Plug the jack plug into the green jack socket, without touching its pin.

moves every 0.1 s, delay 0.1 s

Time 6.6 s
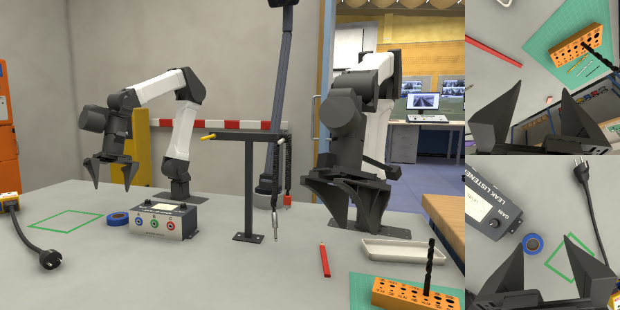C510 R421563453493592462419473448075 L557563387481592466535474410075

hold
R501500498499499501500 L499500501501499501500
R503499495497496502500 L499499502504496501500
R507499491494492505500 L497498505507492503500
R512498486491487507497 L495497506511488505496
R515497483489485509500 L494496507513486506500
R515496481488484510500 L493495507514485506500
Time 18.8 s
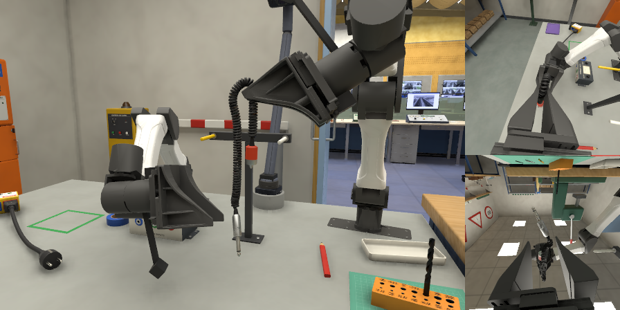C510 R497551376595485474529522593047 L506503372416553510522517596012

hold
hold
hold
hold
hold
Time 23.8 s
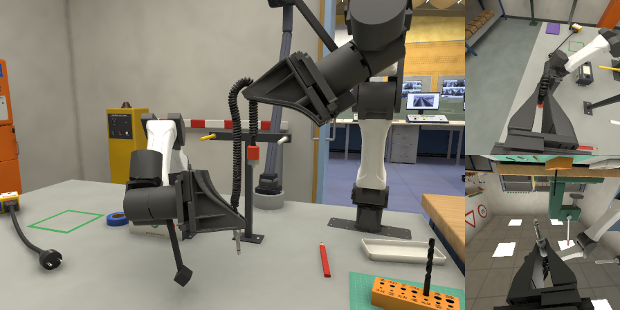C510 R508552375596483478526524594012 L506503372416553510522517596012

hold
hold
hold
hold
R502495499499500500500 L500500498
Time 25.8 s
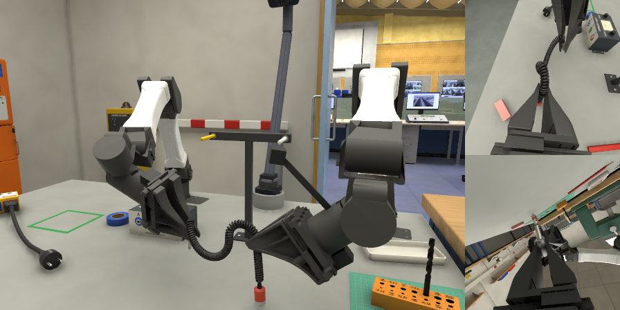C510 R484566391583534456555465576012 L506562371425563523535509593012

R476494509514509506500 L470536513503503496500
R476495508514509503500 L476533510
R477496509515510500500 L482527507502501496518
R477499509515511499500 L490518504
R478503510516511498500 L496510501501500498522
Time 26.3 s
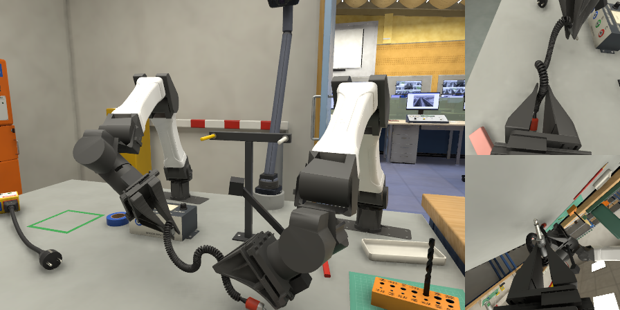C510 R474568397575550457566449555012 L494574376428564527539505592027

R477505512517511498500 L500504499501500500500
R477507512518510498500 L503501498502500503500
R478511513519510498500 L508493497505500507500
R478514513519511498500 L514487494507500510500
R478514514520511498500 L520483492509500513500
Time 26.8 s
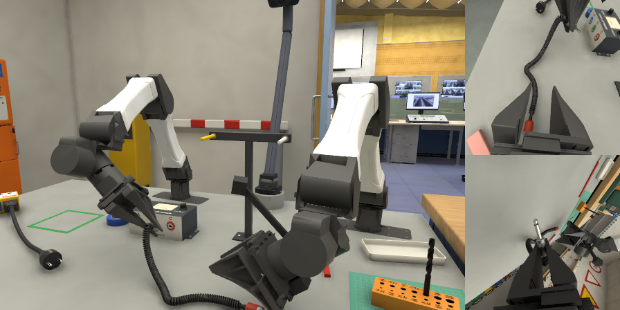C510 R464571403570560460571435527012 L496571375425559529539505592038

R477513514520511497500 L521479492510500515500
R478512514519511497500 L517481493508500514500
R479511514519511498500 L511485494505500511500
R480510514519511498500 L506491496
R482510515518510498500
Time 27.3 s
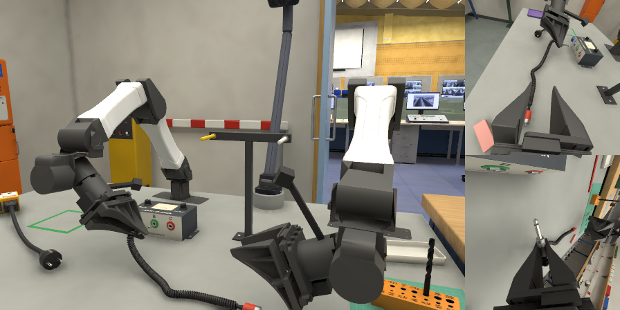C510 R454576411567568469570428493012 L504563373415539535539502592038

R487509518512507499500 L501500497501500501500
R493508519506503500500
R498507518
R499501514
hold
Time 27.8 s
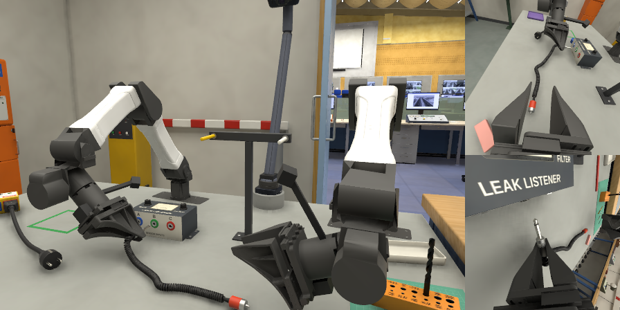C510 R451581419567570475566429477012 L504563373415539535539501592038

hold
hold
hold
R496496501
R496497502
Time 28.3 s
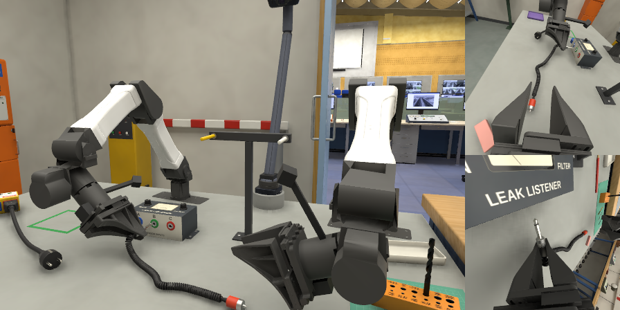C510 R451580420567570475566429477012 L504563373415539535539502592038

R497498504
R498499506499500501500
R498500507
R498499505
R498497503
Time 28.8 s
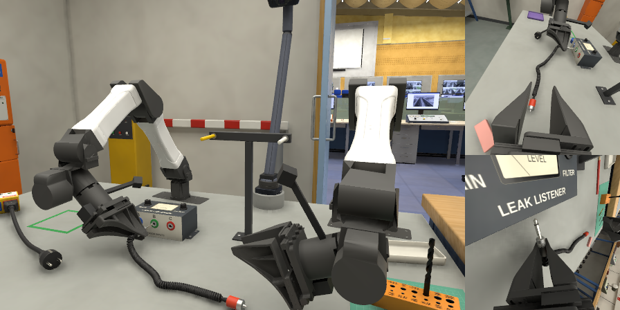C510 R451582422567570475566429476012 L504563373415539535539502592038

R497496502
hold
hold
hold
R497497501
R498497503498501502500
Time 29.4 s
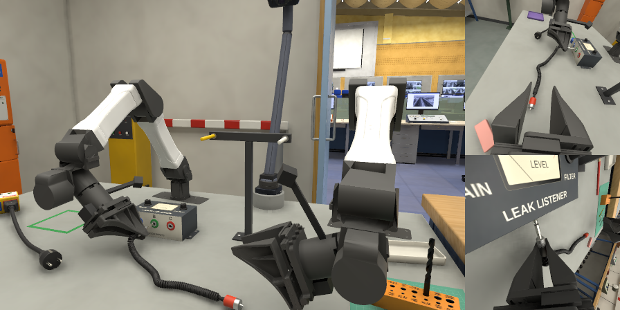C510 R452582423567570475566429476012 L504563373415539535539502592038

R499497504
R499496505500502501500
R500496508501501500500
R503496513503501500500
R508495523508500498500
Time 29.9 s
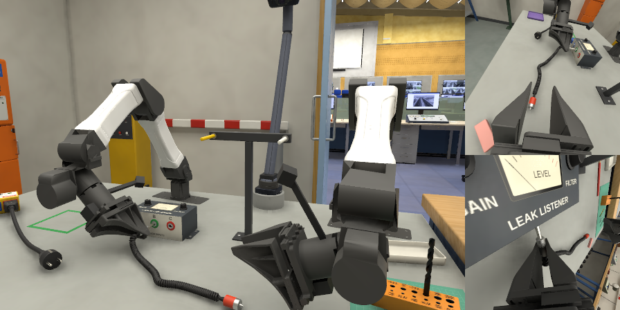C510 R452582425567570475566429475012 L504563373415539535539502592038

R511494532513500496500
R513493537517500494500
R517493545521499493500
R519491552525499492500
R522490560529499490500
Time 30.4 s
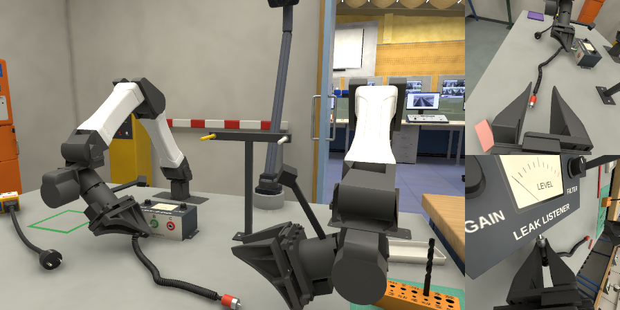C510 R453582427567571476566429475012 L504563373415539535539502592038

R525488566534499489500
R527486571537499488500
R530484578541499487500
R533481585545499486500
R537476593550498484500
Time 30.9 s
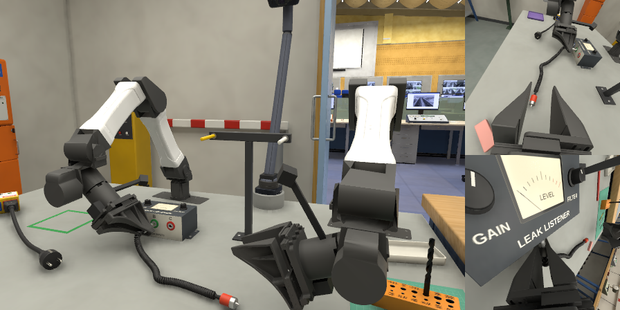C510 R454583430567570478566429475012 L504563373415539535539502592038

R540473600554498482500
R540472599555498482500
R539472597
R539472598
R539473596554499483500
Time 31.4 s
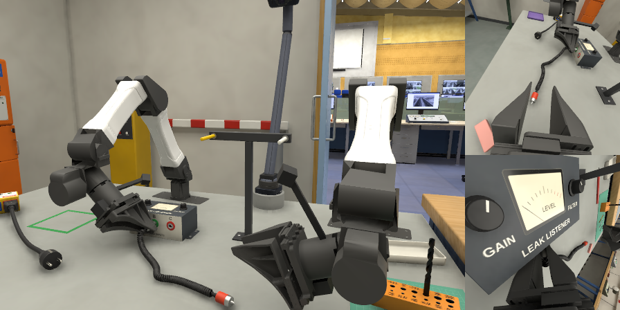C510 R456583433568570479566429475012 L504563373415539535539502592038

R535477586549499484500
R530483574542500487500
R525487562535500489500
R519490549528500491500
R514494539521501493500
R508496526514501496500
R503497513507502498500
R498497500500502501500
R493497489494502503500
R489496483491502504500
R492496490495502502500
R496497498499502501500
R497497500500502501500
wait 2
R497497499500502501513
hold
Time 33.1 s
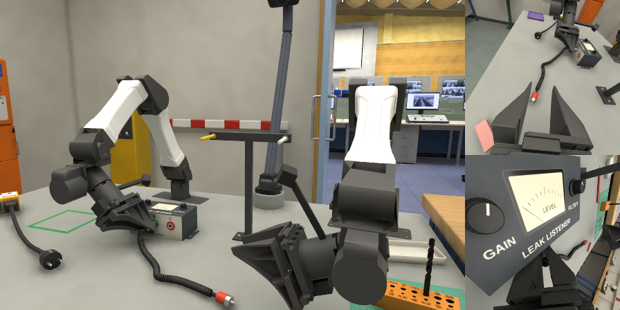C510 R454582431566570475566429477012 L504563373415539535539502592038

hold
hold
R496496499
R492493501
R488488502499501501504
R483478503
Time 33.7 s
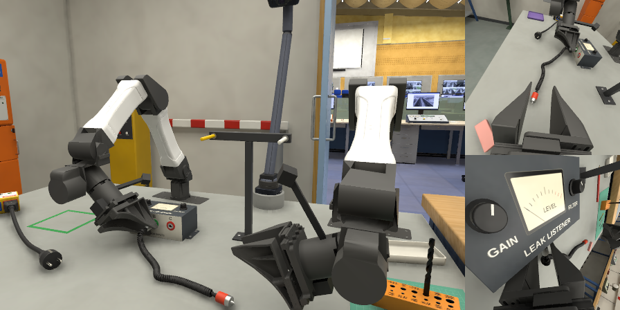C510 R453582432566570475566429475025 L504563373415539535539502592038

R478469503
R475461503496501502500
R475459502496502503503
R480464502496502503500
R486473501
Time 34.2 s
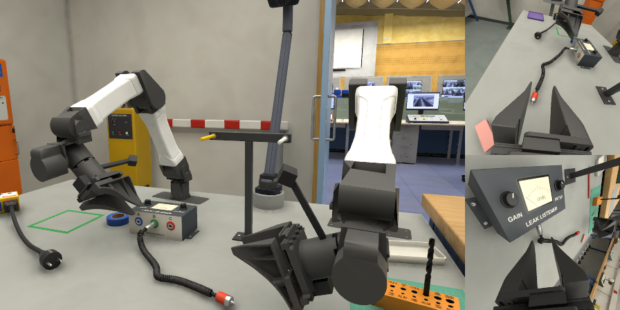C510 R443568434565570472566429475032 L504563373415539535539502592038

R492483501
R496490500498500502500
hold
hold
R497495501
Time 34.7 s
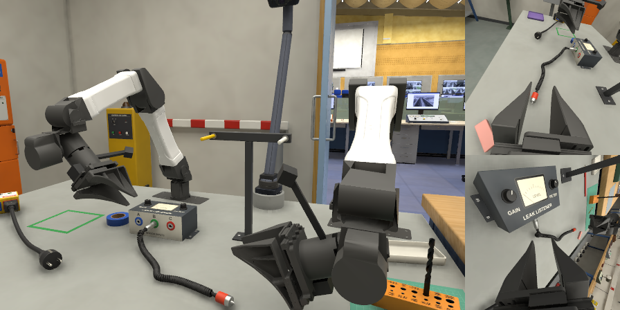C510 R441564434565570471566429475032 L504563373415539535539502592038

hold
hold
hold
hold
hold
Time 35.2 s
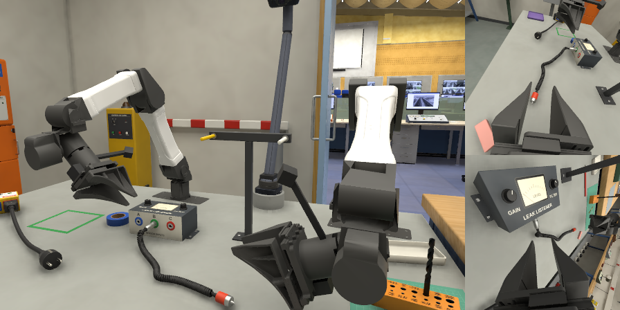C510 R441564434565570471566429475032 L504563373415539535539502592038

done
